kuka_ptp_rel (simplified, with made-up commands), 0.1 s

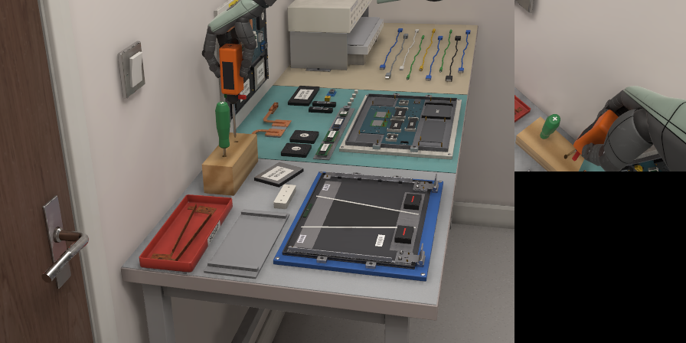R joints 39 50 46 15 -62 -24, 731 -448 234, 0 0 -100, 95 -30 0, 34, tips 28 28 149, 29 83 150, 9 79 149, -13 51 67. Torso joints 839. Base. Camera 883 1237 753, -11 -90 -42, -99 14 -5

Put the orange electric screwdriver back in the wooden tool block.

PTP_REL {A1 0.15, A2 0.41, A3 -1.26, A4 0.58, A5 0.54, A6 -1.22}
GRIP(19.3)
